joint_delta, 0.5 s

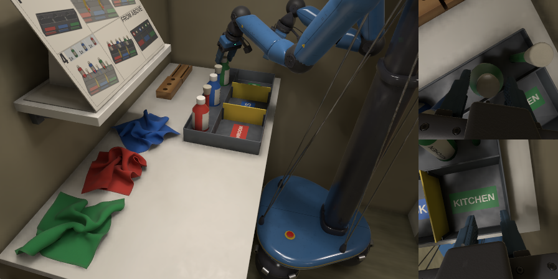R joints 15 -28 139 6 -90 -14, 332 -261 167, 37 0 -93, -1 -100 0, 36. L joints -42 23 82 0 -82 1, 512 -174 156, 30 -27 -92, -66 -75 0, 52. Torso joints 767. Base. Camera 275 1080 704, 18 -77 -62, -97 -25 3

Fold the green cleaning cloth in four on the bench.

R500500500500500500500 L500499517500484500500 B500500500
